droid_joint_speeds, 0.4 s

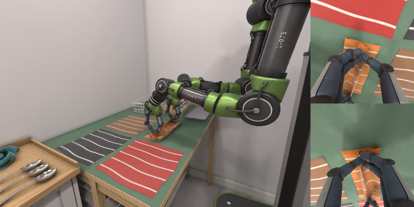R joints -27 2 101 -24 -71 -141, 499 -58 817, 0 0 -100, -98 19 0, 0, tips 0 -7 142, 12 5 144, -12 5 145. L joints -13 1 102 -11 -65 -163, 529 141 817, 0 0 -100, 100 5 0, 0, tips 0 4 145, 12 -10 146, -12 -8 147. Torso joints 632. Base. Camera 209 728 1127, 45 -86 -25, -89 -45 -4

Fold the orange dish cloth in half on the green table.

[-0.01, -0.03, 0.30, 0.02, -0.24, -0.10, 1.00, 0.000, 0.000, 0.000, 0.000, 0.000, 0.000, 0.000, 0.000, 0.000, -0.05, -0.07, 0.33, -0.01, -0.26, -0.01, 1.00, 0.000, 0.000, 0.000, 0.000, 0.000, 0.000, 0.000, 0.000, 0.000, 0.000, 0.000, 0.000, 0.000]
